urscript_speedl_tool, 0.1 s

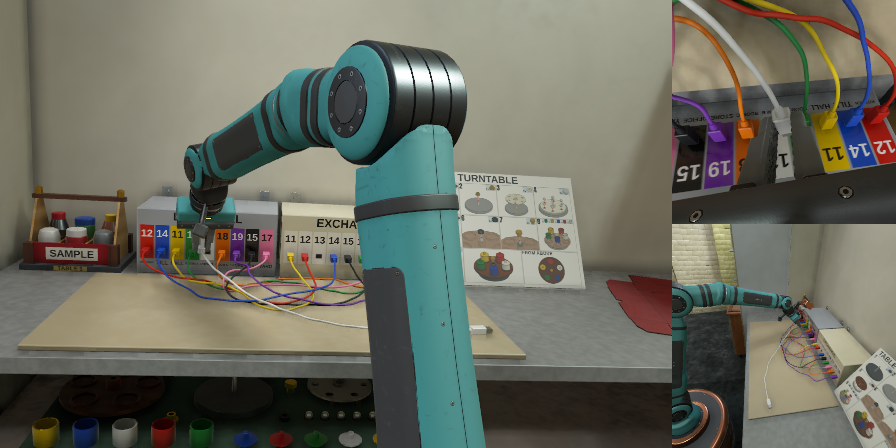R -266 291 1176, -19 82 54, -95 -1 -32, 14. Camera 381, 1 19 98, 100 -6 0

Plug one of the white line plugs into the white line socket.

speedl(in_tool([-0.018, -0.004, 0.083, 0.25, 0.01, 0.34]), a=5)
rq_move(255)
